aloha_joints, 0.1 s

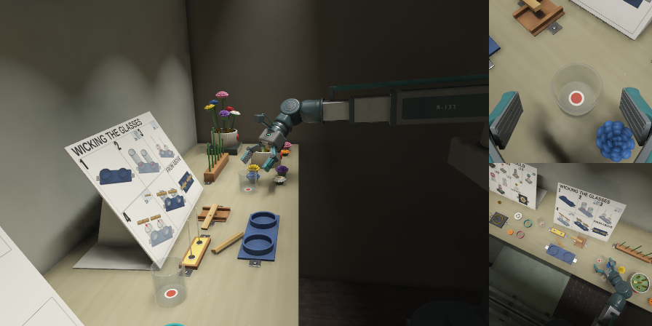R joints 11 86 94 63 46 -63 109, 772 14 84, 51 56 -65, 74 -68 0, 96. Torso joints 588. Base. Camera 631 950 408, 17 -93 -31, -99 -17 -4
[0.186, 1.497, 0.094, 0.063, 0.806, -1.106, 1.895, 1.00, 0.588, 0.000, 0.000, 0.000]

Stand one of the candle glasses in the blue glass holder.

[0.165, 1.456, 0.102, 0.072, 0.816, -1.063, 1.878, 1.00, 0.588, 0.000, 0.000, 0.000]
